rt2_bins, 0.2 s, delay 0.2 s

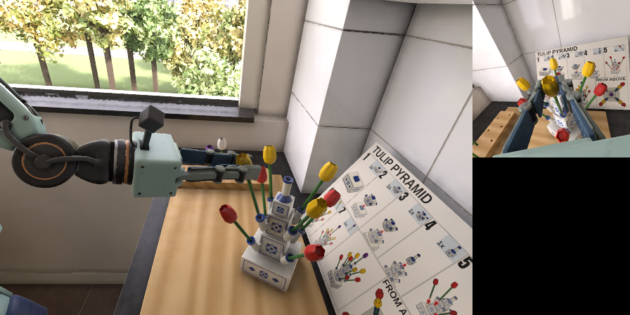R 609 -109 1222, 98 2 -19, 2 -100 2, 26. Base. Camera 447 -464 1468, 33 80 -51, 94 -34 8

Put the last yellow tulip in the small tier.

0 131 128 120 128 128 128 221 128 128 128
